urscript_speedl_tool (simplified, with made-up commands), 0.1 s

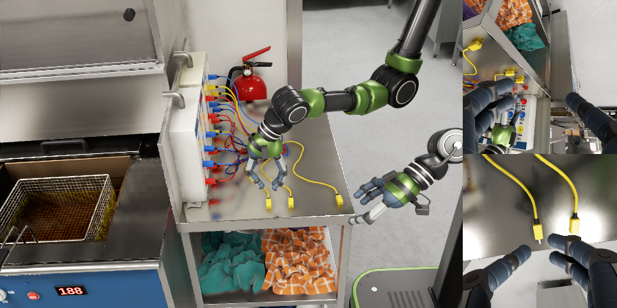R 29 802 922, 2 99 -16, 100 -3 -6, 19, tips 0 -19 145, 12 18 147, -12 18 147. L 227 737 742, -62 73 30, -44 0 -90, 60, tips 0 39 145, 12 -38 147, -12 -38 147. Base. Camera 878, -5 60 80, 100 9 0

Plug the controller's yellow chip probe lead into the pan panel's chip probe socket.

right: speedl(in_tool([0.000, 0.000, 0.000, 0.00, 0.00, 0.00]), a=5)
right: rq_move(215)
right: set_thumb([0.000, 0.000, 0.000])
right: set_index([0.000, 0.000, 0.000])
right: set_middle([0.000, 0.000, 0.000])
left: speedl(in_tool([0.000, 0.000, 0.000, 0.00, 0.00, 0.00]), a=5)
left: rq_move(133)
left: set_thumb([0.000, 0.000, 0.000])
left: set_index([0.000, 0.000, 0.000])
left: set_middle([0.000, 0.000, 0.000])
set_base([0.000, 0.000, 0.00])
